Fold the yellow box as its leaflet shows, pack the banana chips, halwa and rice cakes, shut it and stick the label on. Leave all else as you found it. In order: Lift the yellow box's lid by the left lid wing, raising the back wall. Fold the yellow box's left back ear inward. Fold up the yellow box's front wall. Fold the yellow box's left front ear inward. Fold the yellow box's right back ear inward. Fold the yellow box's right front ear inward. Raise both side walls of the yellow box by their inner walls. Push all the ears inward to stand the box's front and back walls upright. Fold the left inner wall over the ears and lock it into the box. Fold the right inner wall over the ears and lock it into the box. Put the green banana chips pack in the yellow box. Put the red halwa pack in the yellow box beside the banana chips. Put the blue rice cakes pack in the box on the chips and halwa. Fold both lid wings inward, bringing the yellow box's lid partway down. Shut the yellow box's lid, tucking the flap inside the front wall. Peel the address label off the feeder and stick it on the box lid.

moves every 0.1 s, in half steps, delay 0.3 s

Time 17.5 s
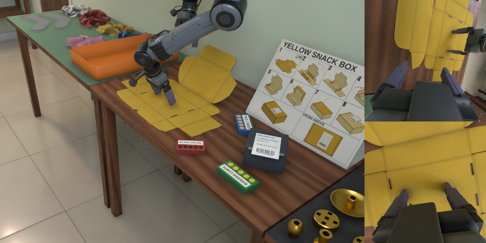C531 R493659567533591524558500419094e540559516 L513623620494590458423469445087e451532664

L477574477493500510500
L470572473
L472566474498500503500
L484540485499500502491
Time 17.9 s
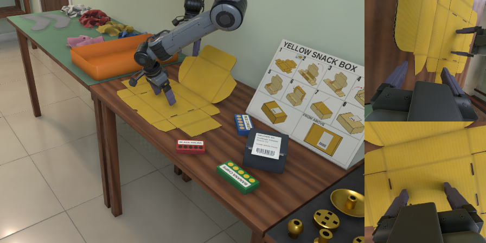C531 R493659567533591524558500419094e540559516 L513635619490588454425463445087e458537658

L495512497
L498502503501500498491
L499500502
L499500502502500501491
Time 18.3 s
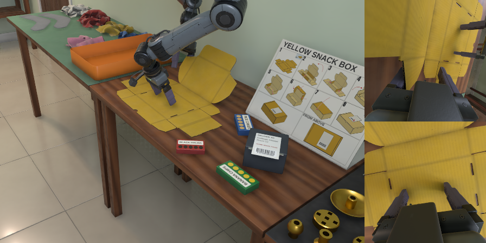C531 R493659567533591524558500419094e540559516 L508648613487587452426459446069e460543652

hold
L500500500500500500491
hold
L500500500500500500491
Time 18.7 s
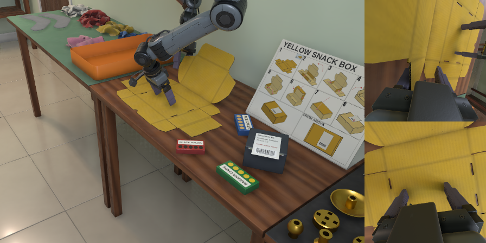C531 R493659567533591524558500419094e540559516 L508648614487587452426459446051e460543652

hold
L497500501500500500491
hold
L497500501500500500491
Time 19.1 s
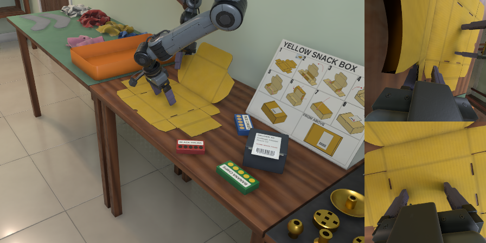C531 R493659567533591524558500419094e540559516 L508648614487587452426459446033e460543652

hold
L499500502500500500493
hold
L499500502500500500497
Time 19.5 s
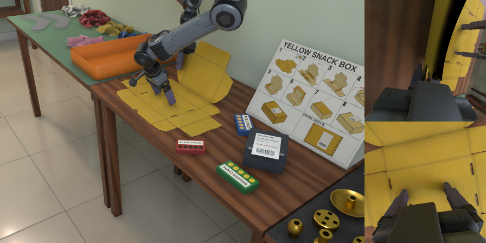C531 R493659567533591524558500419094e540559516 L508648614487587452426459446015e460543652

hold
L498500499500500500497
L497498498501500498500
L490486493508500488500
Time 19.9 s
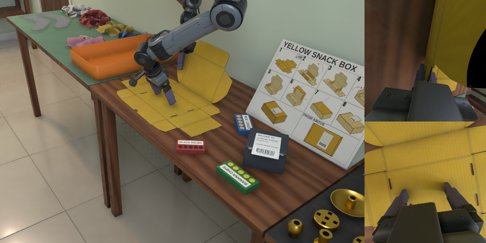C531 R493659567533591524558500419094e540559516 L508648614487587452426460446007e460543652

L480470487516500479500
L472460481519500474500
L465458477518502473500
L454456467515502477500
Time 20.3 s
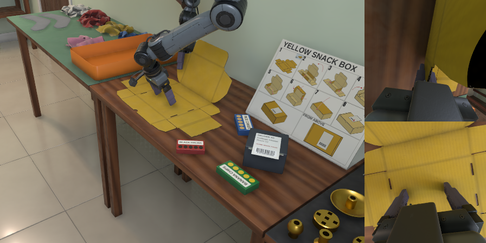C531 R493659567533591524558500419094e540559516 L508647613491589455425464445006e455542654

L445458459513502480500
R506516499 L435468450508504484500
L427482444506504487500
L422502441504504491500e443492496
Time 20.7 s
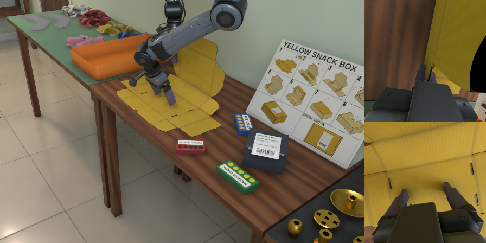C531 R493659567533592524559500419094e540559516 L502638610511595471420491440006e434538661

L421520438502504494500
L423540442497506501496
L435554450
L489536488486506517500
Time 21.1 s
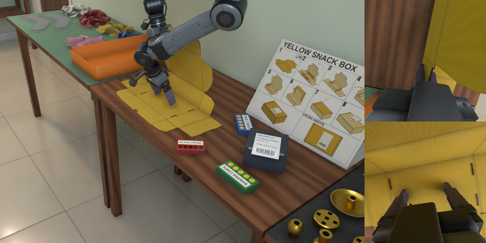C531 R493659567533592524559500419094e540559516 L491631601527595482421511439009e418535661

L555492536483502522500
L582484557477502531500
L583500560472500539500
L575516554470496545500
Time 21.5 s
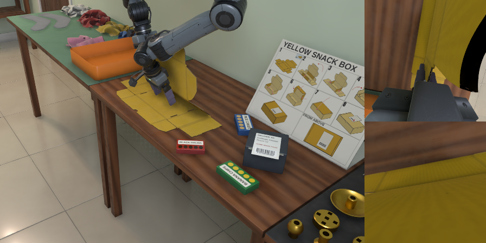C531 R493659567533591524559500419094e540558517 L480636593524595479420507441007e414536659

L559526541472496546522e639514482
L527522518481498533500e599504484
L515502510
hold
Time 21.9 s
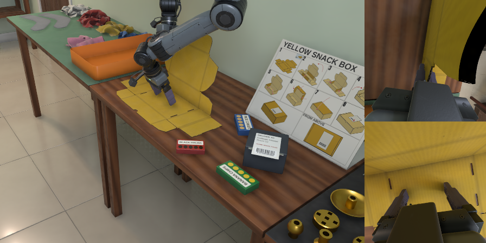C531 R493659567533591524559500419094e540559516 L497633606493589456423466445013e445539660

hold
hold
L500498500500500500500
L498500503
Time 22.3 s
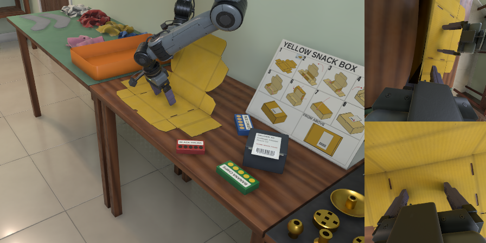C531 R493659567533591524559500419094e540559516 L500635608484585450428456447030e450538659

L480502527496498495500
L459504559491494489489
L458512568495492478500
L476520558505494467477
L492532545516496458500
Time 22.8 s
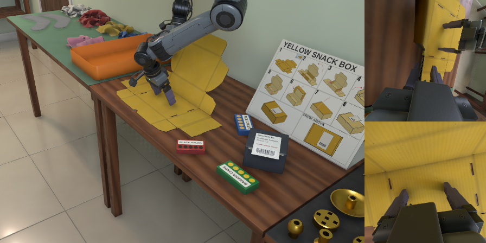C531 R493659567533591524559500419094e540559516 L496635614489584447427457447030e443536662

L506540535524496453477
L509552511521498461500
L509562487513498473500
L497560465507498486500
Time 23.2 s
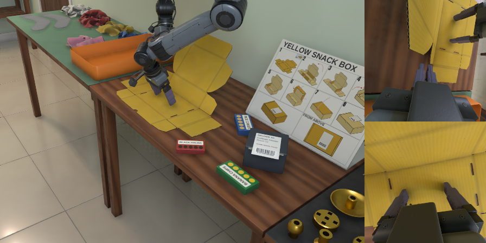C531 R493659567533591524559500419094e540559516 L493640624512588454421481442002e429533665

L483552450
L471532445
L461512446
L458494444e476498496
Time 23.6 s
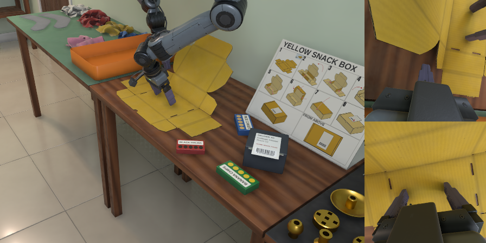C531 R493659567533591524559500419094e540559516 L493652619528588462420500441000e421538660

L464486438
L485484432
L503484430
L522490438
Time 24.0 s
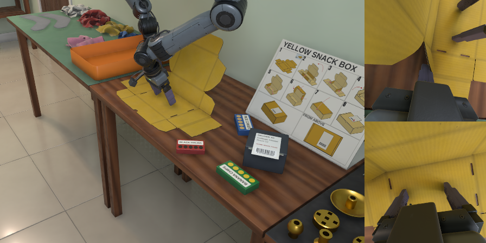C531 R493659567533591524559500419094e540559516 L485654608528588462420500440000e417540657

L535498447
L548510457
L551520467
L508504498
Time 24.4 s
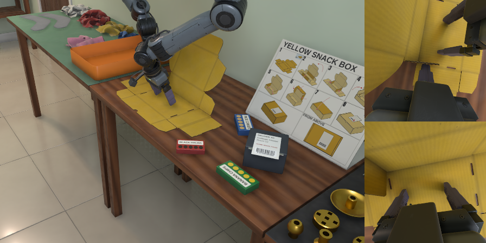C531 R493659567533591524559500419094e540559516 L487651594528588462420500440000e417542654

L447482532
L408482545502500501500
L403492527502500501500
R506506494496500507500 L413500490507500504500
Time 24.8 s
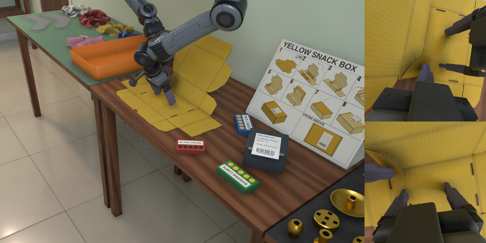C531 R493659567533591524559500419094e540559516 L492652590528588462420500440000e422547650

R508492491487500516500 L423502456513500509500e473498490
R511490483482500524500 L439500426518500512500
R511494483479500532500 L448500413521500516500
R510502485479498532500 L454502407522500517500
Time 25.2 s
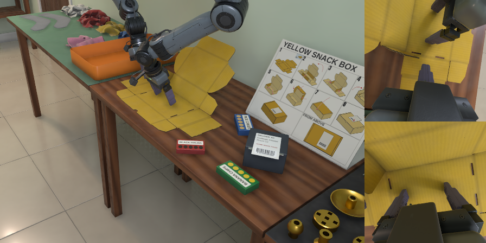C531 R493659567529593521559500419094e541559515 L472651593525591466420500440000e409539655

R510508485481498526500e479510467 L460506404522498517500
R507514490489500517500e487506491 L476514402521494516500
R502518497496500507500 L489524401521492516500
R501518498 L496528397519492515500
